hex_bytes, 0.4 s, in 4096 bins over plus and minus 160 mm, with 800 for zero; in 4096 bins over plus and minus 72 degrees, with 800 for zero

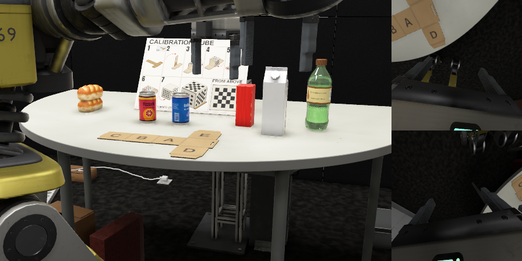R 131 65 724, 0 100 0, -67 0 74, 110. L 44 114 994, 0 100 0, 67 0 -74, 110. Base. Camera 338, 0 25 97, 100 -1 0

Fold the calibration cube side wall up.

8008008008008008000008008008008008008000008DB81994A
